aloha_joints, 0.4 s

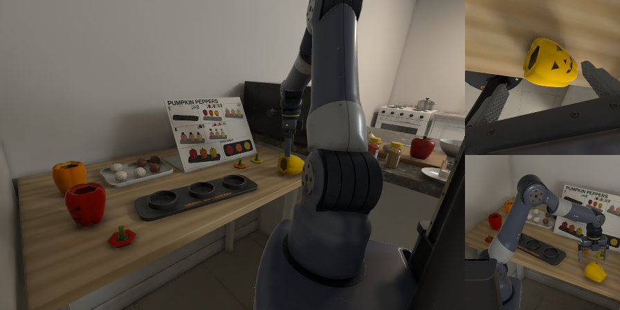R joints 70 35 83 -6 61 111, 198 -453 972, -9 -5 -99, 3 -100 4, 110. Torso joints 508. Base. Camera 116 431 1237, 32 -89 -33, -93 -35 5
[1.229, 0.615, 1.440, -0.113, 1.073, 1.939, 1.00, 0.508, 0.000, 0.000, 0.000]

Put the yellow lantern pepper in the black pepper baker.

[1.070, 0.697, 1.492, -0.587, 1.043, 2.004, 1.00, 0.508, 0.000, 0.000, 0.000]
